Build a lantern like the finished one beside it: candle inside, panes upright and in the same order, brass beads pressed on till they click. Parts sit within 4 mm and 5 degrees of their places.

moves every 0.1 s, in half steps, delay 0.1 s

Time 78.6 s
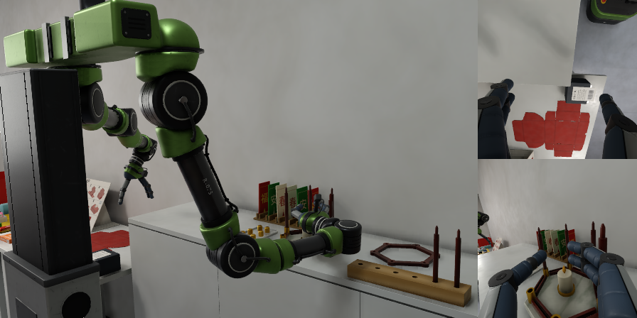C508 R557593592504485599600501496031t500475645i512524647m488524646e493594500 L385609726500600500429500429126t500575645i512426647m488426647e393523657

R594510368521564497500
R595514370512572501500
R594514372504578505500
R593516371495580509500
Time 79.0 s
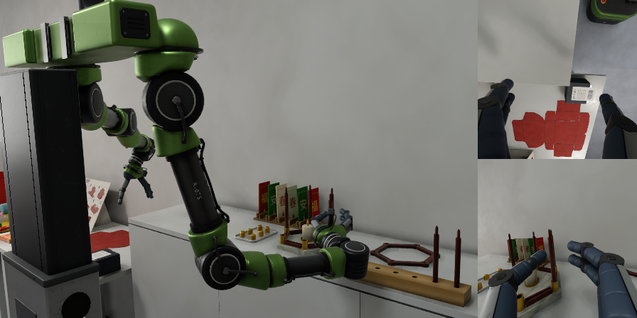C508 R573595571539477589592501460031t500475645i512524647m488524646e484597492 L385609726500600500429500429126t500575645i512426647m488426647e393523657

R590516370492582511500
R588516366488582512500
R584516366486580513500
R582514362487578515500
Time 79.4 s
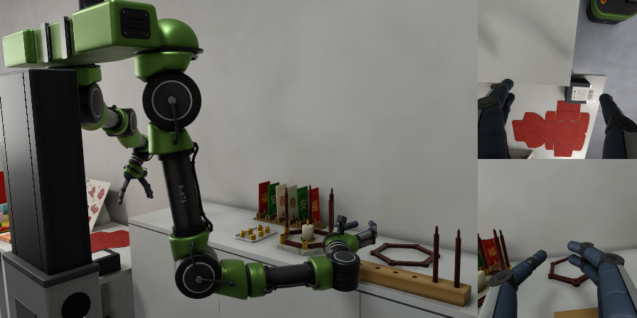C508 R588598549575485564565502424031t500475645i512524647m488524646e472599488 L385609726500600500429500429126t500575645i512426647m488426647e393523657

R580514361487576515500
R576512363490574516500
R570512368492570515500
R557510388494560512500
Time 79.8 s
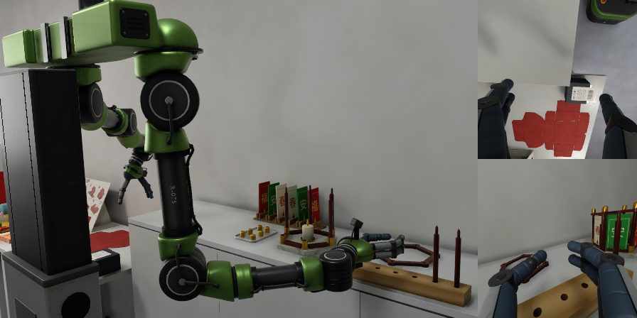C508 R601600527595495530530501404031t500475645i512524647m488524646e467599487 L385609726500600500429500429126t500575645i512426647m488426647e393523657

R544508412495548509500
R527504445498530505500
hold
hold
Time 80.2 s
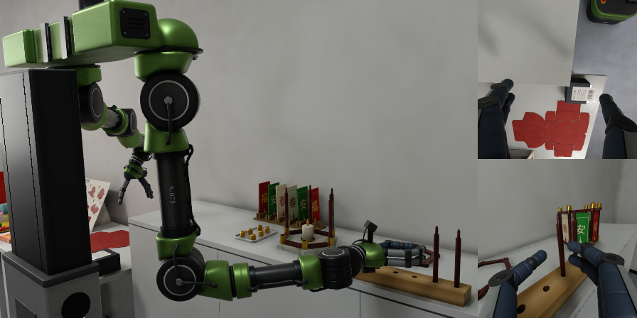C508 R606601515600499509509500400031t500475645i512524647m488524646e466599487 L385609726500600500429500429126t500575645i512426647m488426647e393523657

R500500496
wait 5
R501502497
hold
hold
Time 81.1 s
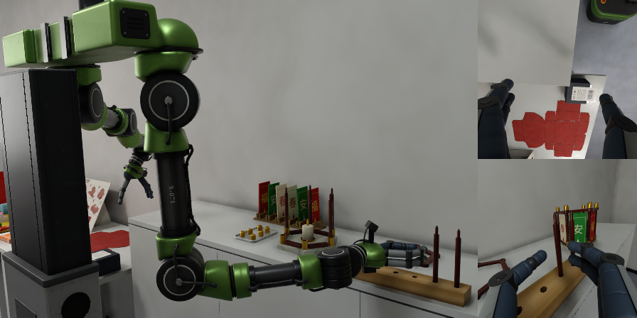C508 R606601515600500509509500400031t500475645i512524647m488524646e466599487 L385609726500600500429500429126t500575645i512426647m488426647e393523657

hold
R519500498
R536500500
R549500501
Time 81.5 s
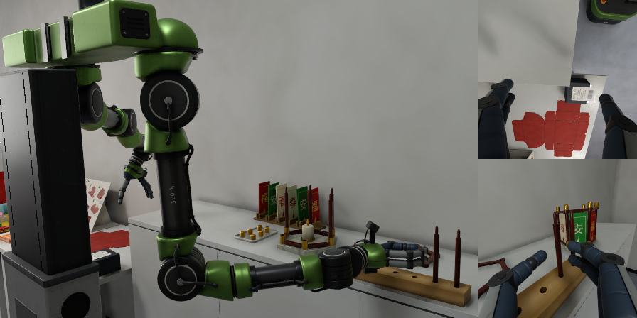C508 R607602515600499509509500400031t500475645i512524647m488524646e467599487 L385609726500600500429500429126t500575645i512426647m488426647e393523657

R552500502
R545500501
R536500500501500502500
R522500500
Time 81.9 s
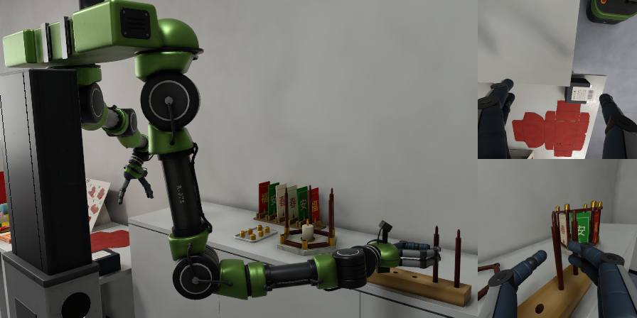C508 R616602516600499509509500400031t500475645i512524647m488524646e476598488 L385609726500600500429500429126t500575645i512426647m488426647e393523657

hold
hold
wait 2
Rt500504500i500495500m500495500
hold
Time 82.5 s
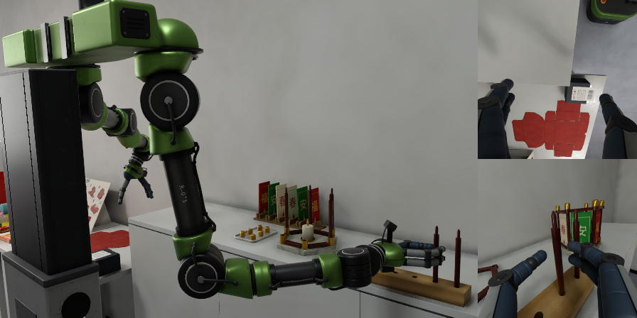C508 R618602516600500509509500400031t500475645i512524647m488524646e477598488 L385609726500600500429500429126t500575645i512426647m488426647e393523657

Rt500504500i500495500m500495500
Rt500504500i500495500m500495500
Rt500504500i500495500m500495500
Rt500504500i500495500m500495500
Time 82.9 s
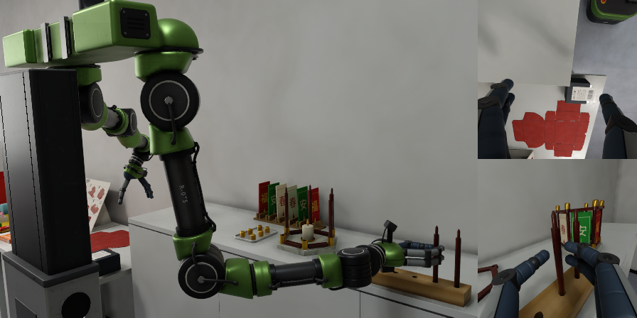C508 R618602516600500509509500400019t500481645i512517647m488517647e477598488 L385609726500600500429500429126t500575645i512426647m488426647e393523657

Rt500504500i500495500m500495500
Rt500504500i500495500m500495500
Rt500504500i500495500m500495500
Rt500499500i500495500m500495500
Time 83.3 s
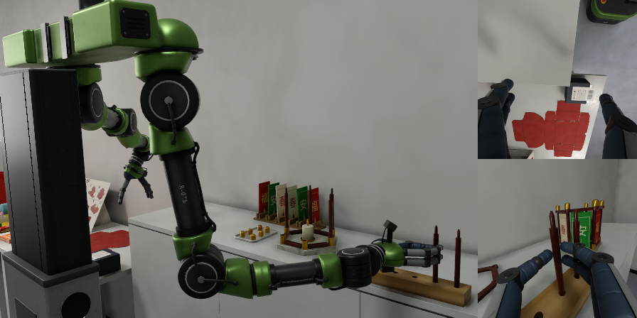C508 R618602516600500509509500400010t500485645i512512647m488512647e477598488 L385609726500600500429500429126t500575645i512426647m488426647e393523657

Rt500503499i500497499m500497499
Rt500510496i500493497m500493497
Rt500517493i500490495m500490495
Rt500517492i500489494m500488494
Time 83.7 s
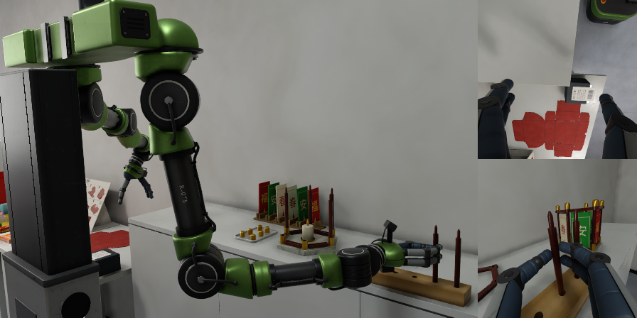C508 R618602516600500509509500400008t500485645i512510647m488510647e477598488 L385609726500600500429500429126t500575645i512426647m488426647e393523657

Rt500517492i500488494m500487494
Rt500516493
R500492496
R500480496
